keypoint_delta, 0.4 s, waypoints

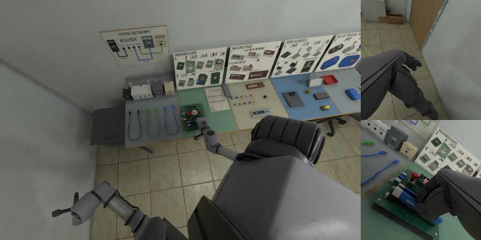R 124 863 302, -11 97 22, -18 -24 95, 0, tips 16 39 123, 21 54 125, 5 53 124, -12 43 55, -28 40 51. L -513 709 -183, -70 65 30, 2 -41 91, 96, tips 15 12 123, 26 -105 124, 5 -106 125, -16 -106 122, -40 -102 103. Base. Camera 925, 0 93 36, 100 0 0

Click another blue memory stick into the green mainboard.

R499490497501499509504501500t507543472i498477487m500479487r500500500l500499501 L500500500 B500500500
